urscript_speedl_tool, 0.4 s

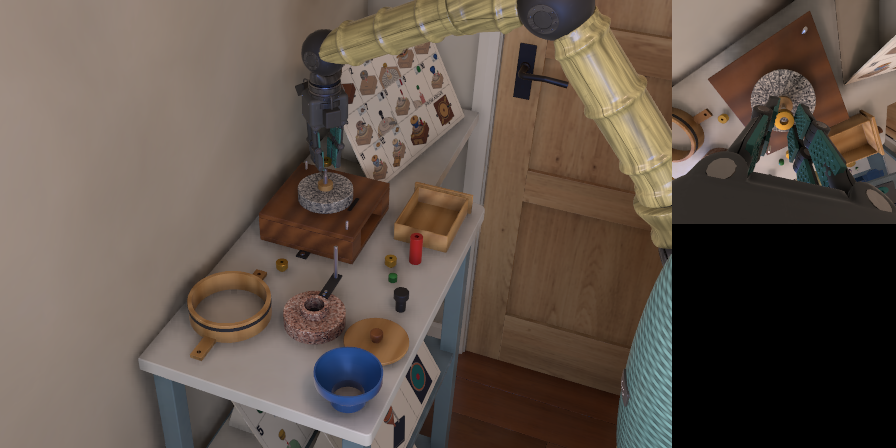R -21 985 1537, 0 100 0, 93 0 36, 22. Camera 1158, 0 60 80, 100 0 0

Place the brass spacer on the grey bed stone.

speedl(in_tool([-0.001, -0.001, 0.007, 0.00, -0.01, 0.01]), a=5)
rq_move(255)
